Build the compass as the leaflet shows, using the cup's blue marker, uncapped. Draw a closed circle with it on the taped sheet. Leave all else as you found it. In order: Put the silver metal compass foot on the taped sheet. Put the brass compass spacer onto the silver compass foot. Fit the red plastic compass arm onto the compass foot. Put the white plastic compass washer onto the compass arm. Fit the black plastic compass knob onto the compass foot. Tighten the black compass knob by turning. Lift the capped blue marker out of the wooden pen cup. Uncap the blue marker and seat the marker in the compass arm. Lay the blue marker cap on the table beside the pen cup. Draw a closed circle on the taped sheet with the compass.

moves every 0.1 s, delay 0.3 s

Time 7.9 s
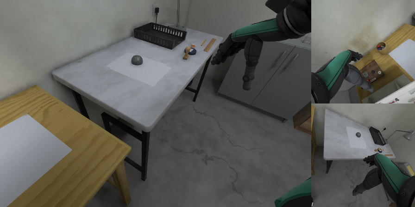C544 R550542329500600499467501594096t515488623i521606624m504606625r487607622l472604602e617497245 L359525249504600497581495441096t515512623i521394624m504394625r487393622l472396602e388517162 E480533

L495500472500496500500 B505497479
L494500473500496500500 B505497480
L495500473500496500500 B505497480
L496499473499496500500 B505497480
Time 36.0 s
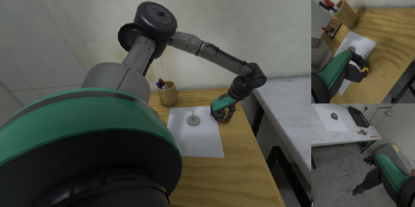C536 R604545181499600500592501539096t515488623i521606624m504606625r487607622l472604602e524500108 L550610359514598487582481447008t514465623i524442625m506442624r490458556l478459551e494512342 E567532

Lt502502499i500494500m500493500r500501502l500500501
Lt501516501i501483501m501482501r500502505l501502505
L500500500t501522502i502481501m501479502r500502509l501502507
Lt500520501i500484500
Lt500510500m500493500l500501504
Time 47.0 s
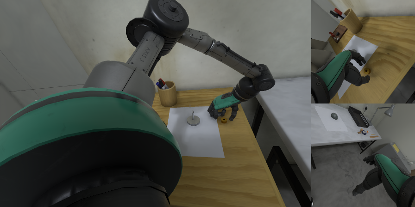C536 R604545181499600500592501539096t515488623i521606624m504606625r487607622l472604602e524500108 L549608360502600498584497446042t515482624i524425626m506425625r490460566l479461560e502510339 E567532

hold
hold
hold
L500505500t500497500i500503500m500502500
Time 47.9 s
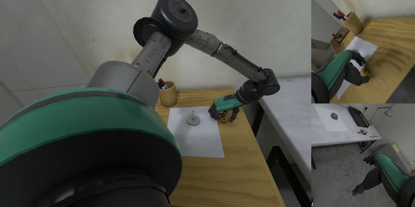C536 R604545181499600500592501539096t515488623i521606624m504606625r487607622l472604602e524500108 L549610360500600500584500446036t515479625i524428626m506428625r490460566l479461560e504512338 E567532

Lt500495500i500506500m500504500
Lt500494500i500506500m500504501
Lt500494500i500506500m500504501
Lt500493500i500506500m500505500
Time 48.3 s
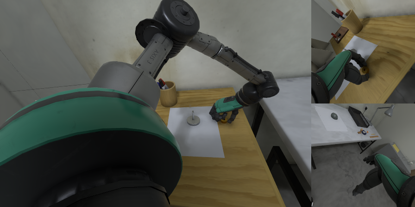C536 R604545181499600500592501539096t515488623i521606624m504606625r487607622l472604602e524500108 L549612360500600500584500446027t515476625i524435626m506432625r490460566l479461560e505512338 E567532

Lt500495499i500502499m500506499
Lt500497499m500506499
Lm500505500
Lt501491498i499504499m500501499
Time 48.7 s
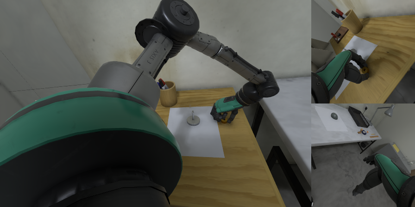C536 R604545181499600500592501539096t515488623i521606624m504606625r487607622l472604602e524500108 L550611360501600500584500446020t515474626i524441626m506438626r490460566l479461560e505512338 E567532

Lt501484497i499507499m500503498r500500498l500500498
L499500501t502478494i498509498m500505497r500500497l501500497
L499499501t502478494i498509497m500507497
Li498510496m499508496r500500497l501499497
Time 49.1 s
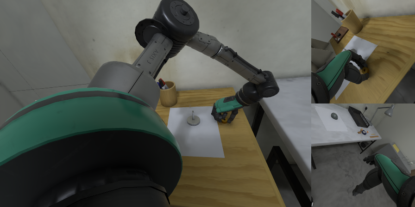C536 R604545181499600500592501539096t515488623i521606624m504606625r487607622l472604602e524500108 L549612360500600500584500446018t515474625i524441625m506441625r490460566l479461560e505512338 E567532

L499499500i498511496r500500497
Ll500500498
L500498500r500500497l500500498
L500498500
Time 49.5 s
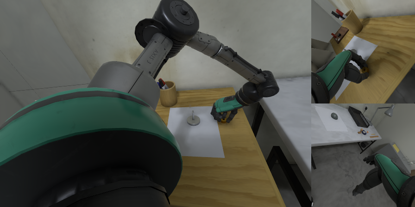C536 R603545181499600500592501539096t515488623i521606624m504606625r487607622l472604602e524500108 L549611360500600500584500446016t515471625i524441626m506440625r490460562l479460556e504512338 E567532

L500496500r500499497l500499498
L500491500
L500486500
L498483500r499499499l500499498
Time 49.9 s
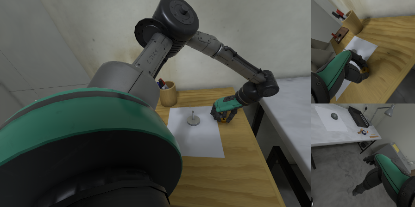C536 R603545181499600500592501539096t515488623i521606624m504606625r487607622l472604602e524500108 L549611360500600500584500446015t515471625i524442626m505440625r490460559l479460554e504511338 E567532

L496481500
L491481502
L483483504r500499499
L473484506
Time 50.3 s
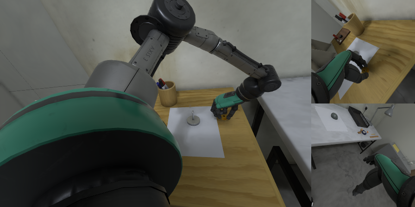C536 R603545181499600500592501539096t515488623i521606624m504606625r487607622l472604602e524500108 L548605360500600500584500446015t515471625i524442626m505440625r490459557l478459552e501508338 E567532

L466484507
L461485508
L460487509
L464492508500500500500
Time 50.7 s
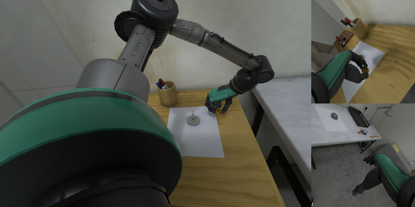C536 R603545181499600500592501539096t515488623i521606624m504606625r487607622l472604602e524500108 L540597362500600500584500445015t515471625i524442626m505440625r490458556l478458551e488504341 E567532

L470496506
L478497505
L485498503
L492499501
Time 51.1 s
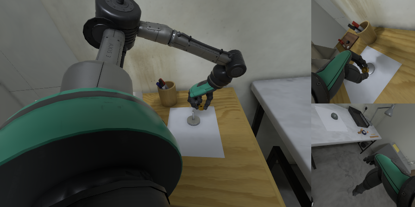C536 R604545181499600500592501539096t515488623i521606624m504606625r487607622l472604602e524500108 L524593366501600500584499445015t515471625i524442626m505440625r490458556l478458551e470505343 E567532

hold
hold
hold
hold
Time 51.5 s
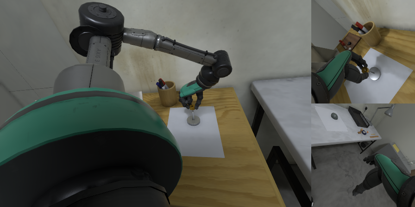C536 R604545181499600500592501539096t515488623i521606624m504606625r487607622l472604602e524500108 L518592367501600500584500445015t515471625i524442626m505440625r490458556l478458551e465506343 E567532

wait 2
L500503500
L501506500
L501507500
L501507500
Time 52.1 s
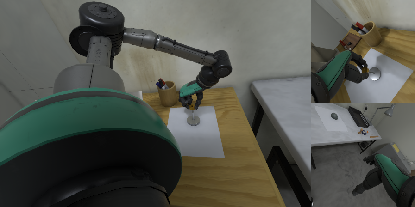C536 R604545181499600500592501539096t515488623i521606624m504606625r487607622l472604602e524500108 L518592367500600500584500445015t515471625i524442626m505440625r490458556l478458551e465506343 E567532

L500507500
L500507500
L500507500
L500507500
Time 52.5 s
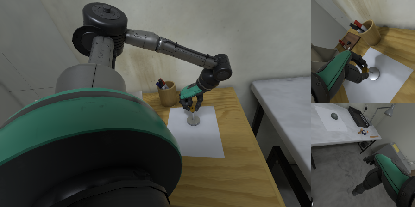C536 R604545181499600500592501539096t515488623i521606624m504606625r487607622l472604602e524500108 L519596367500600500584500445015t515471625i524442626m505440625r490458556l478458551e467506344 E567532

L500507500
L500506500
L500503500
hold
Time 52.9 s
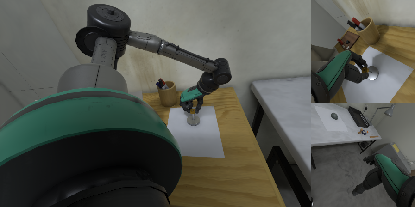C536 R604545181499600500592501539096t515488623i521606624m504606625r487607622l472604602e524500108 L519599367500600500584500445015t515471625i524442626m505440625r490458556l478458551e468508344 E567532

hold
L500505500
L500510500
L500513500
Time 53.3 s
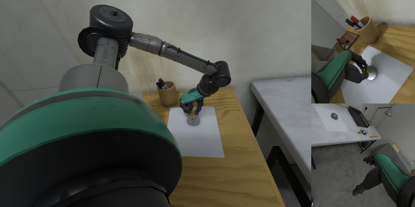C536 R604545181499600500592501539096t515488623i521606624m504606625r487607622l472604602e524500108 L519600367500600500584500445015t515471625i524442626m505440625r490458556l478458551e469508344 E567532

L500513500
L499512500
L500511500
L500509500
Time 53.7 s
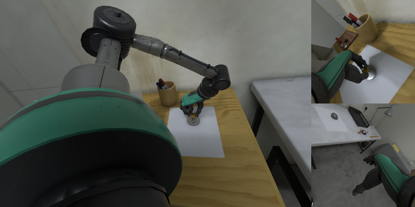C536 R604545181499600500592501539096t515488623i521606624m504606625r487607622l472604602e524500108 L519605367500600500584500445015t515471625i524442626m505440625r490458556l478458551e471509345 E567532

L500507500
hold
hold
L499503500t501481494i497512495m501508497r500499500
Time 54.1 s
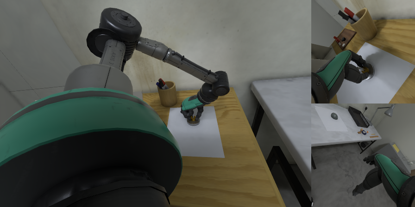C536 R604545181499600500592501539096t515488623i521606624m504606625r487607622l472604602e524500108 L519609367500600500584500445015t514471625i524442626m505440625r490458556l478458551e473511345 E567532

hold
Lt501485496i498509497m500506498
Lt500495499i500503499m499502499
Lt500501500i500499500m499500500r500501500
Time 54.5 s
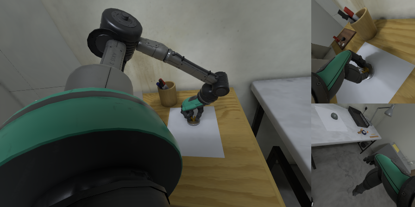C536 R604545181499600500592501539096t515488623i521606624m504606625r487607622l472604602e524500108 L519609367501600501584500445015t514471625i524442626m506440625r490457556l478458551e473511346 E567532

Li500499500m499499500
L499502500t500502500i500498500m500498500
L499494500t500503500i500498500m500498499
L500484500t500506500i500493500m500494500r500500501l500501501
L500473500t501510500i499487500m500489500r500502503l501503503
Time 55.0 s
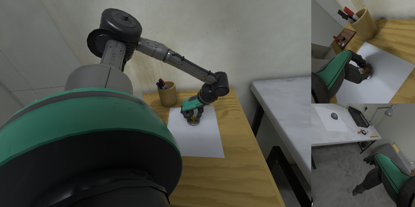C536 R604545181499600500592501539096t515488623i521606624m504606625r487607622l472604602e524500108 L519609367501600501584500445019t514472625i524440626m505438625r490458556l478458551e473511346 E567532

L498469499500499500500t501513500i499483500m500485501r500501506l501502505
L493470500500497500500t501508500r500501504
L486473502500494500500i500494500m501494500r500500503
L473480505500489500500r500500502l500500502
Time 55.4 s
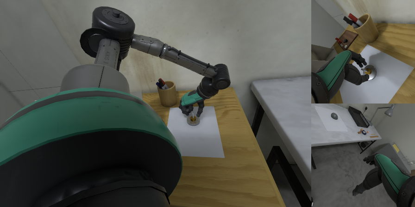C536 R603545181499600500592501539096t515488623i521606624m504606625r487607622l472604602e524500108 L519599367501600500584500446040t515482625i524427626m506427625r490460559l479461554e468508344 E567532

L460487507500484501500r500500502e470497493
L452490507500481501500r500500502l500500502e474484487
L449491508500479501500r500500502l500500502e478476483
L448493508500478501500r500500502
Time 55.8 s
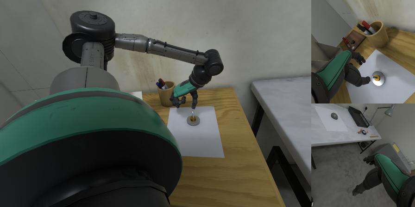C536 R604545181499600500592501539096t515488623i521606624m504606625r487607622l472604602e524500108 L508590369501600500591499459050t515486625i524421626m507421625r490460563l479461557e455507342 E567532

L448494508500478501500r500500502l500500502
L447496509500479501500
L447498509500479500500
L448500508500479500500
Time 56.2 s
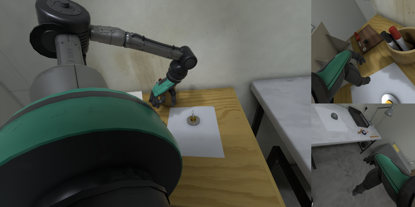C536 R603545181499600500592501539096t515488623i521606624m504606625r487607622l472604602e524500108 L486587372501600500599499490050t515486625i524421626m507421625r490460565l478461559e446497335 E567532

L449501508500479501500
L449502508500479501500
L449503508500479501500
L449504508500479501500
